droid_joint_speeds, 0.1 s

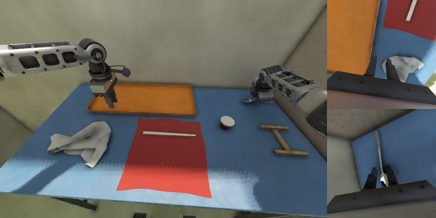R joints 73 32 -75 28 56 -59 -83, 654 -477 33, 34 -35 -87, -93 -2 -36, 26. L joints 96 44 -102 89 -86 82 -47, 497 234 117, 0 0 -100, -100 2 0, 26. Torso joints 391. Base. Camera 121 4 466, 70 3 -71, 4 -100 0

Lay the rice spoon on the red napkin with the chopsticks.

[-0.03, -0.09, 0.02, -0.20, 0.02, 0.10, -0.08, 0.77, 0.00, 0.00, 0.00, 0.01, 0.00, 0.00, 0.01, 0.77, 0.000, 0.000, 0.000, 0.00]
